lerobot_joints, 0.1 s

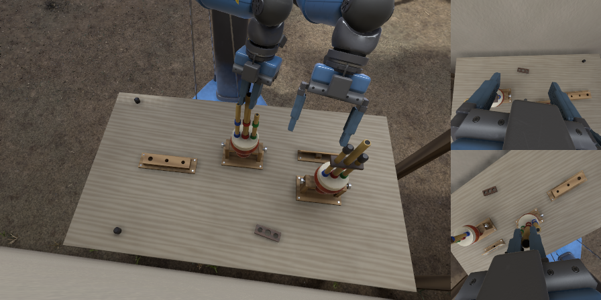R joints -44 27 83 -18 -101 61, 513 113 348, 31 -12 -94, -36 -93 0, 17. L joints 10 16 108 15 -86 -20, 630 258 424, 62 -15 -77, -23 -97 0, 94. Torso joints 845. Base. Camera 911 112 881, -43 -7 -90, -12 99 -2
{"right_j1.pos": -44.3, "right_j2.pos": 27.0, "right_j3.pos": 83.3, "right_j4.pos": -17.9, "right_j5.pos": -101.3, "right_j6.pos": 60.5, "right_grip.pos": 18, "left_j1.pos": 10.4, "left_j2.pos": 15.6, "left_j3.pos": 108.2, "left_j4.pos": 14.9, "left_j5.pos": -86.4, "left_j6.pos": -19.6, "left_grip.pos": 100, "t1.pos": 845.0, "forward.pos": 0.0, "left.pos": 0.0, "turn_left.pos": 0.0}

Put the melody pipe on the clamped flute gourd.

{"right_j1.pos": -44.1, "right_j2.pos": 27.0, "right_j3.pos": 82.4, "right_j4.pos": -17.5, "right_j5.pos": -100.4, "right_j6.pos": 60.4, "right_grip.pos": 0, "left_j1.pos": 10.4, "left_j2.pos": 15.7, "left_j3.pos": 108.1, "left_j4.pos": 14.9, "left_j5.pos": -86.4, "left_j6.pos": -19.6, "left_grip.pos": 100, "t1.pos": 845.0, "forward.pos": -0.1, "left.pos": -0.1, "turn_left.pos": 0.0}
